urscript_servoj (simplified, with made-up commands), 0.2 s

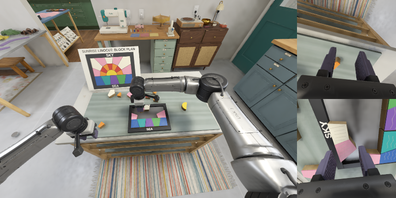R joints 87 35 -94 92 88 -84 -7, 566 -167 805, 0 0 -100, -90 43 0, 49. L joints 83 34 -86 102 84 -91 47, 520 131 821, 0 0 -100, 35 94 0, 42. Torso joints 253. Base. Head -29 51. Camera 227 -37 1317, 55 -31 -77, -49 -87 0
right: servoj([1.5238, 0.6049, -1.6487, 1.6011, 1.5289, -1.4709, -0.1299])
right: rq_move(123)
left: servoj([1.4429, 0.5962, -1.5030, 1.7727, 1.4646, -1.5896, 0.8128])
left: rq_move(141)
set_torso([0.253])
set_base([0.000, 0.000, 0.0000])
set_head([-0.5102, 0.8856])

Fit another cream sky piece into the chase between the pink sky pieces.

right: servoj([1.5232, 0.6011, -1.6484, 1.5990, 1.5289, -1.4699, -0.1284])
left: servoj([1.4436, 0.5994, -1.5031, 1.7731, 1.4647, -1.5905, 0.8101])
set_base([0.000, 0.002, 0.0034])
